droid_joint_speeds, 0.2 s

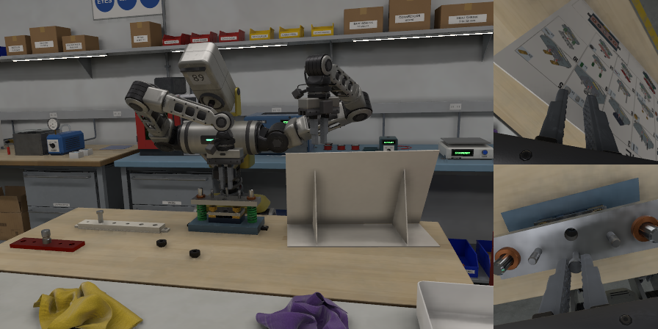R joints 126 -3 -103 103 -56 70 95, 281 90 140, 0 0 -100, 2 -100 0, 14. L joints 163 70 -131 100 -63 115 -112, 334 395 296, 0 0 -100, -66 75 0, 19. Torso joints 392. Base. Camera 1564 522 467, -95 -27 -19, -26 96 -4

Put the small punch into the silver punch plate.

[-0.03, -0.02, -0.04, 0.02, -0.04, -0.05, 0.02, 1.00, 0.00, 0.00, 0.00, 0.00, 0.00, 0.00, 0.00, 0.82, 0.000, 0.000, 0.000, 0.00]
